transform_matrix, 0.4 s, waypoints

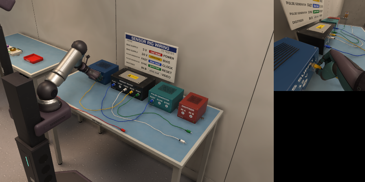R 658 172 59, 55 8 -83, 14 -99 0, 1, tips 14 37 123, 15 61 126, 7 45 62, -10 43 56, -22 42 51. Base. Camera -628 -1135 1077, 69 49 -53, 60 -80 3
matrix: 0.820 0.142 0.554 0.658 0.120 -0.990 0.076 0.172 0.559 0.004 -0.829 0.059; gripper: 0.001; thumb: 0.014 0.037 0.123; index: 0.015 0.061 0.126; middle: 0.007 0.045 0.062; ring: -0.010 0.043 0.056; little: -0.022 0.042 0.051
base: 0.000 0.000 0.000

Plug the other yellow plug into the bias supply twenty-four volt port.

matrix: 0.817 0.169 0.551 0.644 0.143 -0.986 0.091 0.176 0.558 0.004 -0.830 0.079; gripper: 0.014; thumb: 0.014 0.028 0.123; index: 0.015 0.069 0.126; middle: 0.007 0.044 0.069; ring: -0.010 0.040 0.059; little: -0.022 0.040 0.055
